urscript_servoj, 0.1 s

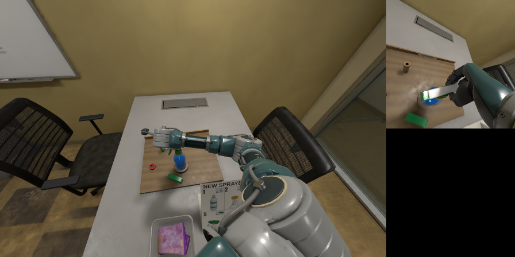R joints 33 44 -49 107 15 -105 100, 515 -258 271, 2 -2 -100, 50 -87 3, 12, tips 1 34 121, 23 55 123, 5 68 128, -14 66 123, -28 58 109. Torso joints 901. Base. Head -39 47. Camera 115 -55 872, 53 -43 -73, -63 -78 0
servoj([0.5830, 0.7610, -0.8563, 1.8600, 0.2532, -1.8250, 1.7387])
rq_move(222)
set_thumb([0.001, 0.034, 0.121])
set_index([0.023, 0.055, 0.123])
set_middle([0.005, 0.068, 0.128])
set_ring([-0.014, 0.066, 0.123])
set_little([-0.028, 0.058, 0.109])
set_torso([0.901])
set_base([0.000, 0.000, 0.0000])
set_head([-0.6820, 0.8183])

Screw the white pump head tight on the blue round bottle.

servoj([0.5907, 0.7640, -0.8500, 1.8742, 0.2613, -1.8435, 1.7313])
rq_move(217)
set_thumb([0.002, 0.033, 0.120])
set_index([0.023, 0.056, 0.123])
set_middle([0.005, 0.069, 0.127])
set_ring([-0.014, 0.068, 0.122])
set_little([-0.028, 0.061, 0.109])
